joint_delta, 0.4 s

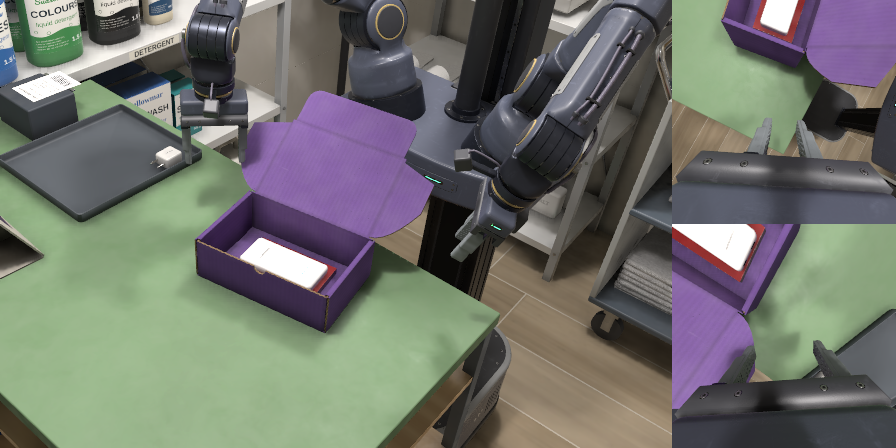R joints 18 37 30 94 -42 63 -19, 498 -212 126, 0 0 -100, 75 -66 0, 82. L joints 18 18 5 109 1 51 -81, 420 250 147, 7 -37 -93, -91 -40 9, 34. Torso joints 584. Base. Camera 1268 599 881, -64 -44 -63, -62 78 8

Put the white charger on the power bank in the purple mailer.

R566459453524529456569500 B500500500
